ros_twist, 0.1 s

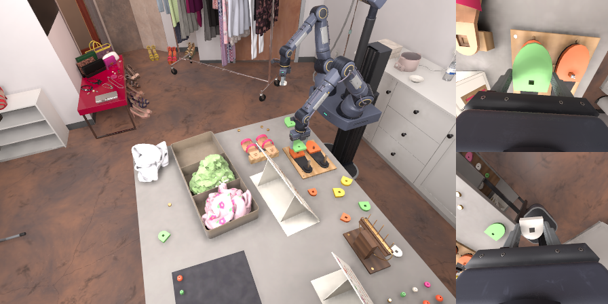R 353 -250 206, 0 0 -100, -63 -78 0, 46. L 505 269 91, 0 0 -100, -100 2 0, 79. Base. Camera 1206 1257 1241, -18 -68 -71, -95 32 -7

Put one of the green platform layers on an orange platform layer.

right_twist: {linear: {x: -0.003, y: -0.002, z: 0.001}, angular: {x: 0.00, y: 0.00, z: 0.00}}
right_gripper: {position: 0.036}
left_twist: {linear: {x: 0.001, y: 0.004, z: -0.057}, angular: {x: 0.00, y: 0.00, z: 0.00}}
left_gripper: {position: 0.075}
cmd_vel: {linear: {x: 0.000, y: 0.000}, angular: {z: 0.00}}
